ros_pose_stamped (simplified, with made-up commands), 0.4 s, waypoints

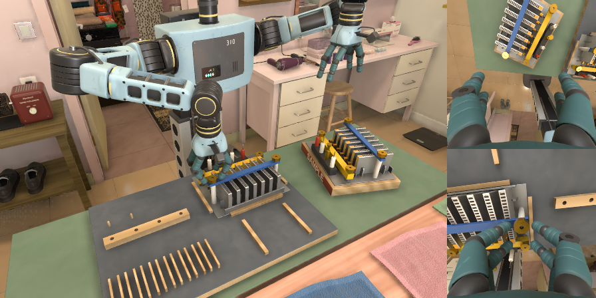R 413 -221 115, -8 2 -100, -20 -98 0, 31, tips 19 -23 131, 19 24 131, -19 23 131, -19 -23 131. L 407 246 292, 0 0 -100, 0 -100 0, 112, tips 19 66 131, 19 -66 131, -19 -66 131, -19 66 131. Base. Camera 964 -510 607, -71 43 -56, 53 85 -3
right_pose: {position: {x: 0.4128, y: -0.2215, z: 0.1147}, orientation: {x: -0.994, y: 0.101, z: 0.039, w: 0.005}}
right_gripper: {position: 0.0307}
right_thumb: {thumb_x: 0.0185, thumb_y: -0.0233, thumb_z: 0.1308}
right_index: {index_x: 0.0186, index_y: 0.0236, index_z: 0.1310}
right_middle: {middle_x: -0.0186, middle_y: 0.0230, middle_z: 0.1312}
right_ring: {ring_x: -0.0186, ring_y: -0.0228, ring_z: 0.1310}
left_pose: {position: {x: 0.4067, y: 0.2457, z: 0.2915}, orientation: {x: -1.000, y: 0.000, z: 0.001, w: 0.001}}
left_gripper: {position: 0.1117}
left_thumb: {thumb_x: 0.0186, thumb_y: 0.0661, thumb_z: 0.1310}
left_index: {index_x: 0.0186, index_y: -0.0661, index_z: 0.1310}
left_middle: {middle_x: -0.0186, middle_y: -0.0661, middle_z: 0.1310}
left_ring: {ring_x: -0.0186, ring_y: 0.0661, ring_z: 0.1310}
base: {forward: 0.0000, left: 0.0000, turn_left: 0.000}

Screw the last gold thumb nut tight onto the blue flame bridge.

right_pose: {position: {x: 0.4179, y: -0.2379, z: 0.1144}, orientation: {x: -0.908, y: -0.416, z: 0.035, w: -0.020}}
right_gripper: {position: 0.0304}
right_thumb: {thumb_x: 0.0185, thumb_y: -0.0231, thumb_z: 0.1308}
right_index: {index_x: 0.0186, index_y: 0.0235, index_z: 0.1311}
right_middle: {middle_x: -0.0186, middle_y: 0.0233, middle_z: 0.1313}
right_ring: {ring_x: -0.0186, ring_y: -0.0224, ring_z: 0.1310}
left_pose: {position: {x: 0.4066, y: 0.2458, z: 0.2917}, orientation: {x: -1.000, y: 0.000, z: 0.000, w: 0.000}}
base: {forward: 0.0000, left: -0.0001, turn_left: 0.000}
